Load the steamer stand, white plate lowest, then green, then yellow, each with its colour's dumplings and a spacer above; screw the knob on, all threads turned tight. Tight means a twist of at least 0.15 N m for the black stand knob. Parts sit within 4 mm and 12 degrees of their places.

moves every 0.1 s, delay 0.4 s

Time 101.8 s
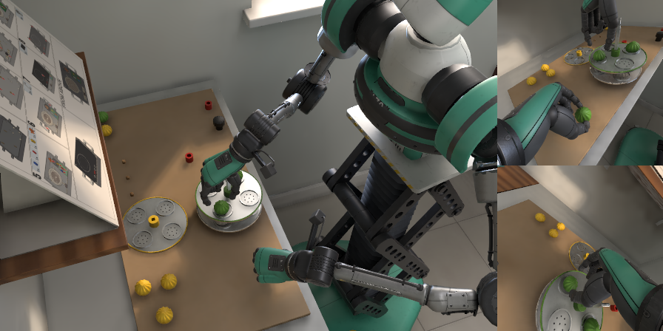C550 R479755440498600497404498473028t515517624i515577626m506543574r490540566l479539559e535746517 L511775409504591541600499491017t515476624i515431626m507456569r490459561l479460555e611721355

R462509542495513502500 L486482546500484500500
R462511542495513501500e503499520 L486485545500484500500
R462512542495513501500e502498518 L487490538500487501500
R462512542494513501500 L490497528500491501500
R462512542494512502500 L495500514500495500500
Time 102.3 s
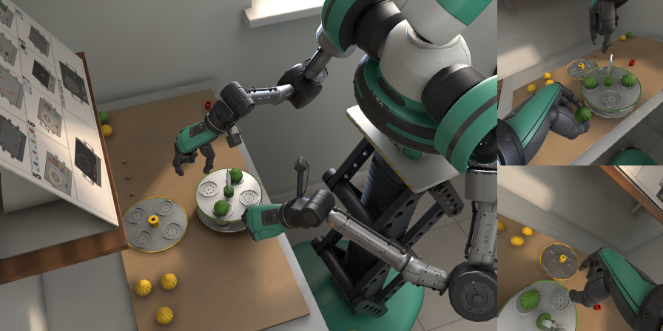C550 R459752459495599489400495494028t515517624i515577626m506543574r490540566l479539559e534745524 L503765433493591541598499519017t515476624i515431626m507456569r490459561l479460555e600735369

R463512542495512502500 L499500504
R463512542495513502500
R463511541495513502500
R462512542495513501500
R462512542495513501500
